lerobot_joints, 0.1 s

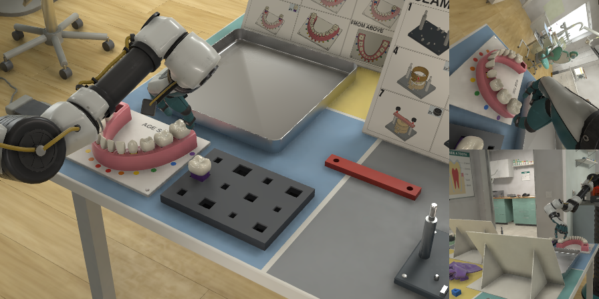R joints 40 32 62 61 -82 -87, 586 -415 85, 31 -10 -94, 37 93 2, 29, tips 15 16 124, 15 77 126, 6 43 73, -10 41 64, -21 39 58. Torso joints 412. Base. Camera -440 -964 884, 73 32 -60, 39 -92 -2
{"j1.pos": 40.1, "j2.pos": 31.6, "j3.pos": 62.1, "j4.pos": 60.6, "j5.pos": -82.2, "j6.pos": -86.9, "grip.pos": 30, "thumb_x.pos": 15.3, "thumb_y.pos": 16.5, "thumb_z.pos": 124.2, "index_x.pos": 15.4, "index_y.pos": 76.9, "index_z.pos": 125.5, "middle_x.pos": 6.4, "middle_y.pos": 43.4, "middle_z.pos": 73.3, "ring_x.pos": -9.8, "ring_y.pos": 41.2, "ring_z.pos": 63.5, "little_x.pos": -21.4, "little_y.pos": 38.9, "little_z.pos": 57.8, "t1.pos": 412.0, "forward.pos": 0.0, "left.pos": 0.0, "turn_left.pos": 0.0}

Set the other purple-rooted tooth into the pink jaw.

{"j1.pos": 36.9, "j2.pos": 33.6, "j3.pos": 67.9, "j4.pos": 61.2, "j5.pos": -79.7, "j6.pos": -74.7, "grip.pos": 31, "thumb_x.pos": 15.4, "thumb_y.pos": 16.1, "thumb_z.pos": 124.2, "index_x.pos": 15.4, "index_y.pos": 77.1, "index_z.pos": 125.5, "middle_x.pos": 6.4, "middle_y.pos": 43.9, "middle_z.pos": 74.5, "ring_x.pos": -9.8, "ring_y.pos": 41.0, "ring_z.pos": 64.5, "little_x.pos": -21.2, "little_y.pos": 39.0, "little_z.pos": 58.7, "t1.pos": 411.9, "forward.pos": 0.0, "left.pos": 0.0, "turn_left.pos": 0.0}
